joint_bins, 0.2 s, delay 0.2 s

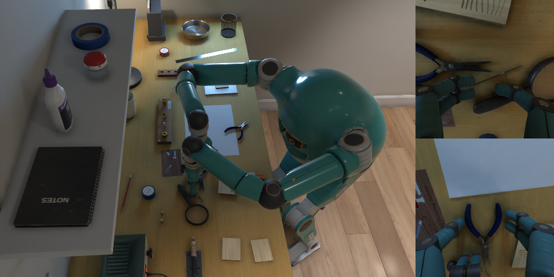R joints 104 62 -58 113 -89 97 104, 476 -134 18, -4 3 -100, -87 49 5, 72, tips 0 -45 146, 12 44 147, -12 44 146. L joints 115 27 -63 73 -101 98 131, 559 -51 8, 1 0 -100, 48 88 0, 30, tips 0 24 129, 12 -23 130, -12 -22 130. Torso joints 278. Base. Camera 1008 780 1294, -36 -58 -73, -86 51 1

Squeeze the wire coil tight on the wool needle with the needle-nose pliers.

128 128 128 128 128 128 128 147 128 128 128 128 128 128 128 128 128 134 129 127 124 128 131 104 59 128 128 128 128 128 128 128 128 128 128 128 128 128
